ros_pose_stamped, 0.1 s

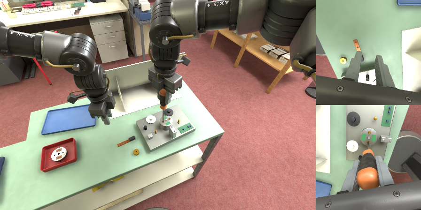R 528 -7 229, 0 0 -100, -65 -76 0, 29. L 482 214 153, 0 0 -100, 100 0 0, 26. Base. Camera 128 3 649, 66 2 -76, 3 -100 0
right_pose: {position: {x: 0.5279, y: -0.0068, z: 0.2287}, orientation: {x: -0.938, y: 0.347, z: -0.002, w: 0.000}}
right_gripper: {position: 0.0287}
left_pose: {position: {x: 0.4821, y: 0.2141, z: 0.1527}, orientation: {x: -0.706, y: -0.708, z: 0.002, w: 0.000}}
left_gripper: {position: 0.0258}
base: {forward: 0.0000, left: 0.0000, turn_left: 0.000}

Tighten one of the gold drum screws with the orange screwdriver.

right_pose: {position: {x: 0.5281, y: -0.0067, z: 0.2346}, orientation: {x: -0.970, y: 0.243, z: -0.002, w: 0.000}}
right_gripper: {position: 0.0000}
left_pose: {position: {x: 0.4824, y: 0.2141, z: 0.1527}, orientation: {x: -0.706, y: -0.708, z: 0.002, w: 0.000}}
base: {forward: -0.0001, left: 0.0000, turn_left: 0.000}
